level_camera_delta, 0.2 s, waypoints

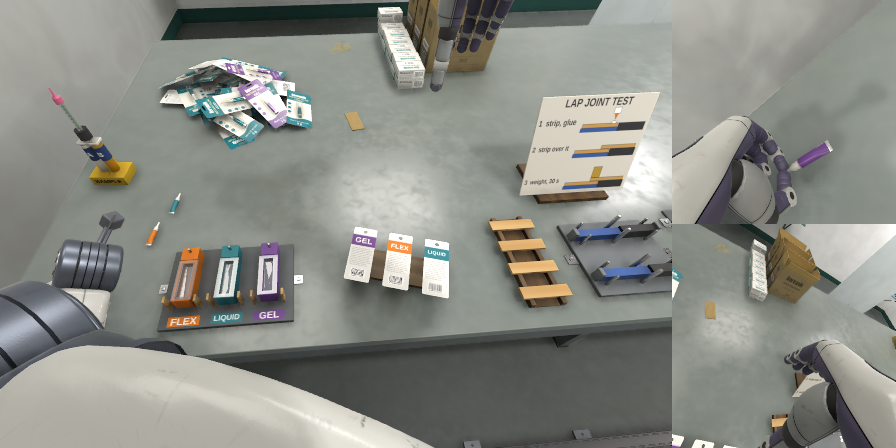R 151 217 441, 0 100 0, 40 0 92, 96, tips 15 -12 123, 21 106 124, 4 106 125, -13 107 122, -28 104 102. L -462 587 237, -5 100 0, 100 5 3, 0, tips 18 -38 105, 19 -51 107, 7 -44 67, -9 -40 59, -21 -40 53. Base. Camera 619, 0 80 60, 100 0 0

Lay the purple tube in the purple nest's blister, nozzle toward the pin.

R500500500 L520470506499535493500t501495498i501505497m500500497r500499498l500500498 B500500500
